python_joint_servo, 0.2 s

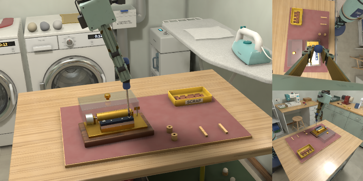R joints 36 37 90 -9 70 151, 596 -477 237, -31 5 -95, 6 100 3, 30. Torso joints 145. Camera 755 580 652, -17 -90 -41, -98 20 -3
arm.servo_j([0.634, 0.650, 1.563, -0.155, 1.219, 2.639])
arm.gripper.move(0.030)
torso.move(0.145)

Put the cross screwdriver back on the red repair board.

arm.servo_j([0.638, 0.643, 1.563, -0.144, 1.224, 2.605])
arm.gripper.move(0.000)
